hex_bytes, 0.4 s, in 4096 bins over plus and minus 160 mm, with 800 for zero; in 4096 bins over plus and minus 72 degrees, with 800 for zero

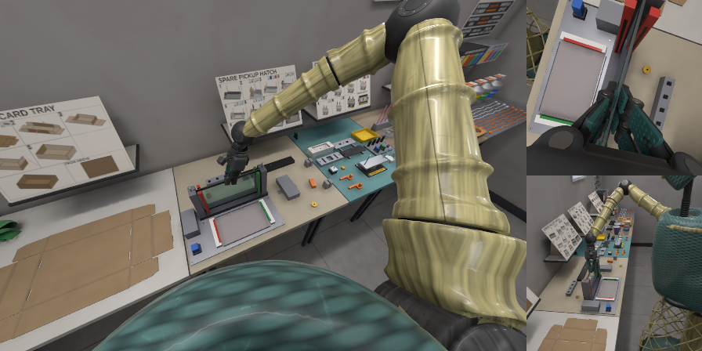R -142 580 490, -31 94 -15, -42 1 91, 4. Base. Head -11 48. Camera 761, 0 75 67, 100 0 0

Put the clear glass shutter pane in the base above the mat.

7F87F88168008007F9DA6800800800800800
